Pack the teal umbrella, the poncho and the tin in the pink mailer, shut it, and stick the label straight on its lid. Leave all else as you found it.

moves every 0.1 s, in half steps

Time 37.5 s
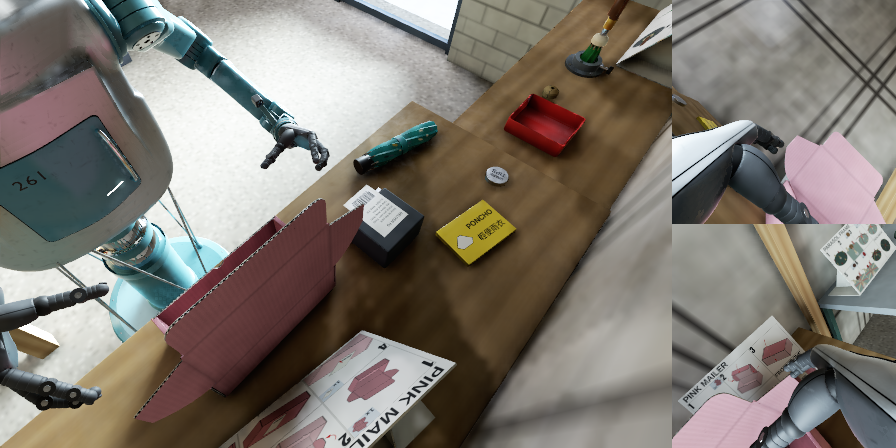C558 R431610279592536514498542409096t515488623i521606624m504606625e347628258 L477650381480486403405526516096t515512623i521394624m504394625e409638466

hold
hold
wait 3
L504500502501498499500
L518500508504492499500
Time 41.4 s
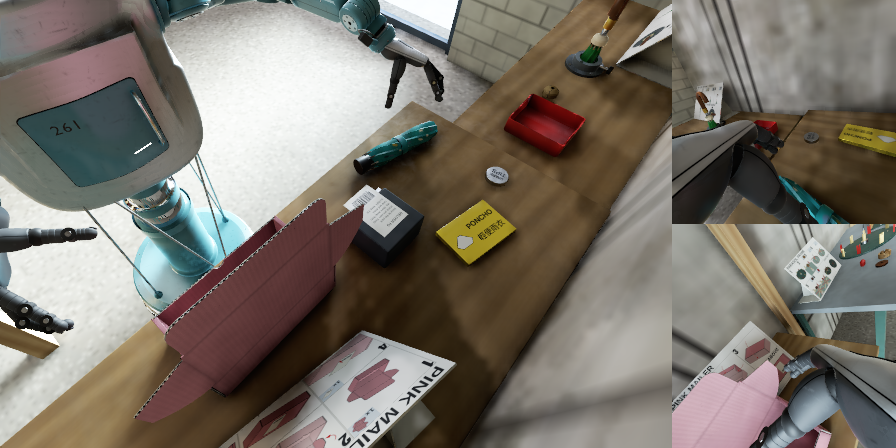C558 R417610300593536492476542412096t515488623i521606624m504606625e331628301 L547650429512585449401509493096t515512623i521394624m504394625e460615497

B471558441
B471556443
B473552447
B476546453
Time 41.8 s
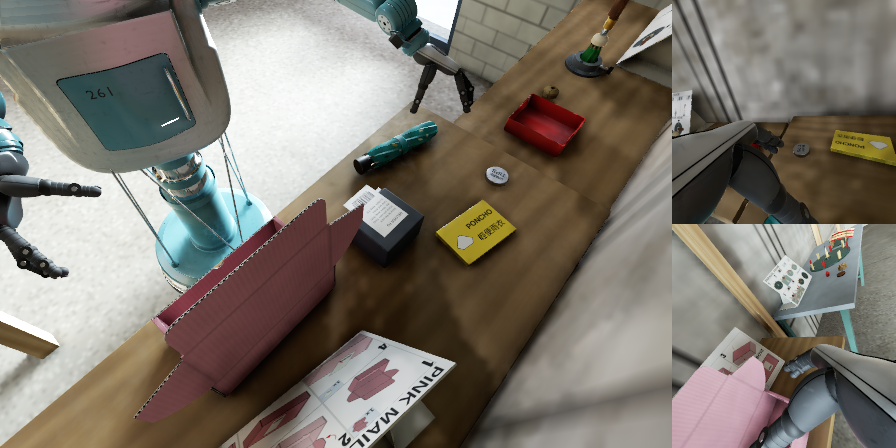C558 R411610318590536476461542418096t515488623i521606624m504606625e326628334 L561650422503585448401509510096t515512623i521394624m504394625e487615504

B479539460
B483531468
B488522477
B493513487
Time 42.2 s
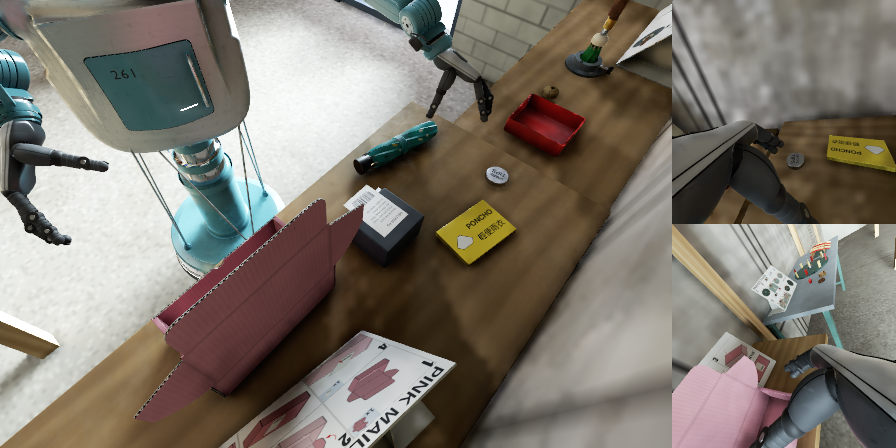C558 R409610329587536466453541422096t515488623i521606624m504606625e326628353 L569650417498585448402509520096t515512623i521394624m504394625e503615505

hold
hold
hold
hold
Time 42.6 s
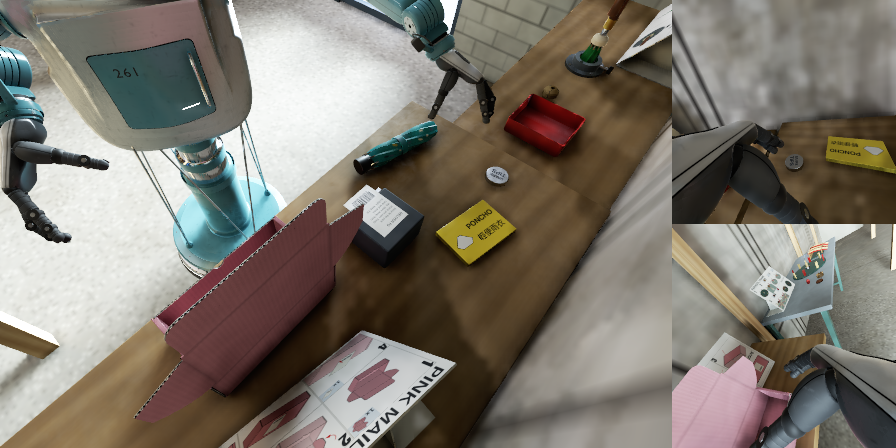C558 R409610329587536466452542423096t515488623i521606624m504606625e326628354 L569650416497585448403509521096t515512623i521394624m504394625e504615506

hold
hold
hold
L520512490t500496501i500504501m500504500
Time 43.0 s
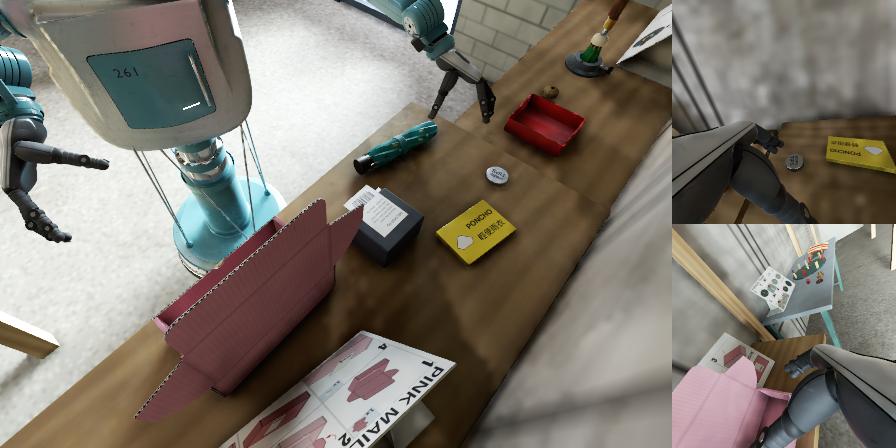C558 R409610329587536466452542423096t515488623i521606624m504606625e326628354 L570650416497585448403509520096t515512623i521394624m504394625e504615506

L543524478m500505500
L564536466i500505501m500505500
L576544461t500495500i500505500m500505500
L581546459500500500500t500494501i500503501m500501500
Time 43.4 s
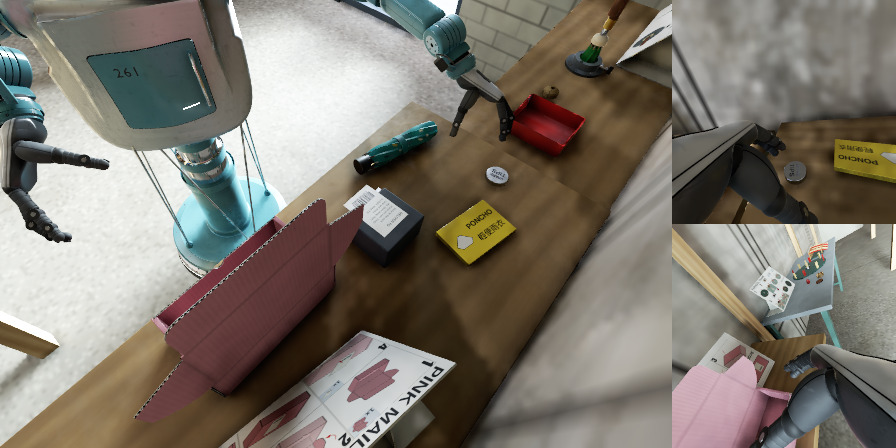C558 R409610329587536466452542423096t515488623i521606624m504606625e326628354 L583658408497585448403509521090t515506624i521402626m504400625e514614497

L579548458t500481503i500511502m500506501
L569550462t500496501i500502500m500502500e555468429
L557552468t500487501i500509501m500506500e546472431
L538550479t500510498i500493498m500499499e527502444
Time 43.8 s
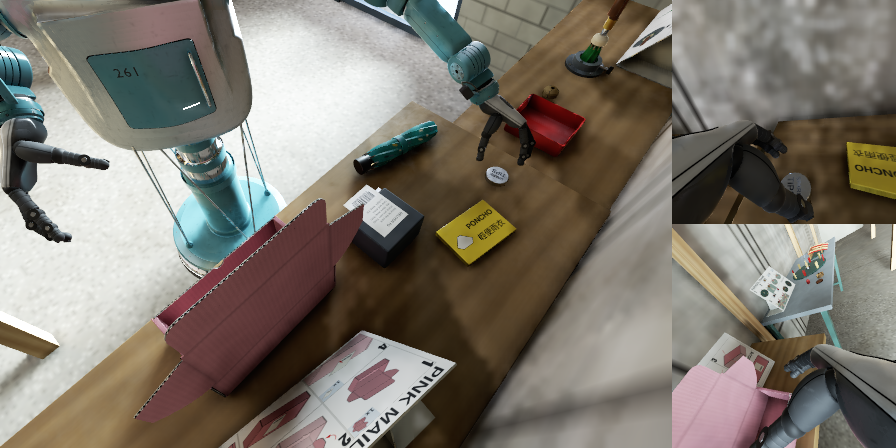C558 R409610329587536466452542423096t515488623i521606624m504606625e326628354 L597669401496585448403509521072t515494626i521409627m504405625e525608482

L519550487t500508498i500495499m500499500
L504538493
hold
hold
